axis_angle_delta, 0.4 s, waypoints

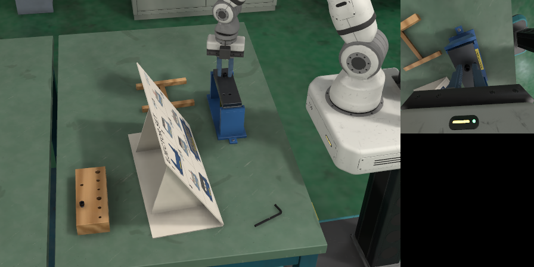R 387 -233 983, 0 0 -100, -96 30 1, 21. Base. Camera 807 1393 2195, -16 -74 -66, -98 20 1

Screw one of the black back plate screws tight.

position: 0.0 0.0 0.0; gripper: 0.0
base: 0.0 0.0 0.0
